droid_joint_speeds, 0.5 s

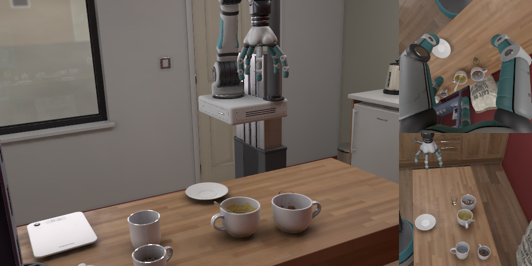R joints -75 9 92 0 80 -15, 190 484 1319, 0 0 -100, 0 100 0, 152, tips 0 -84 146, 79 -26 147, 49 68 147, -49 68 147, -58 -19 152. Torso joints 797. Camera 911 1623 1489, -38 -89 -26, -91 41 -5

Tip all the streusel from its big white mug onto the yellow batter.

[0.00, 0.00, 0.00, 0.00, 0.00, 0.00, 0.13, 0.000, 0.012, 0.000, -0.010, 0.002, -0.001, -0.007, -0.012, -0.001, 0.005, -0.007, 0.000, 0.041, 0.012, -0.004, 0.000]
